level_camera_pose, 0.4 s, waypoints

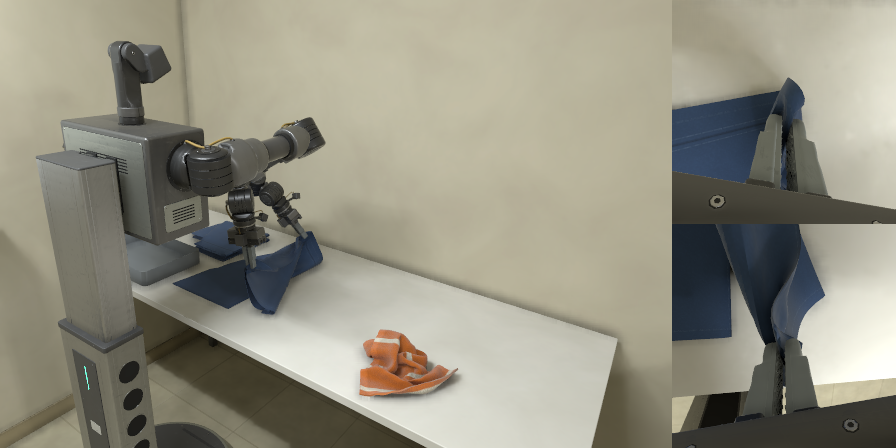R -247 683 1388, 13 99 -7, 92 -14 -36, 5. L -102 729 1755, 58 81 6, 48 -28 -83, 6. Base. Camera 850, 1 36 93, 100 -4 0
R438671597513599493592486464005 L474682689558581506548472417006 B500500500

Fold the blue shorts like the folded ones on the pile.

R439671597512599493592486464007 L475682688558581506548472417006
